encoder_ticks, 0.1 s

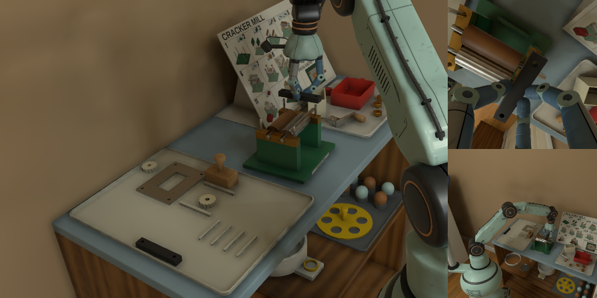R joints 66 42 67 12 72 39, 257 -546 161, 5 8 -100, -33 -94 -9, 16, tips 0 -23 147, 9 7 145, -10 8 144. Torso joints 279. Base. Camera 113 622 713, 25 -82 -52, -97 -24 -9
2803,2521,2808,2185,2865,2495,16,0,-23,147,9,7,145,-10,8,144,279,0,0,2048

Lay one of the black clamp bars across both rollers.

2801,2524,2814,2185,2857,2489,0,0,-9,141,11,-2,143,-11,-1,142,279,0,0,2048
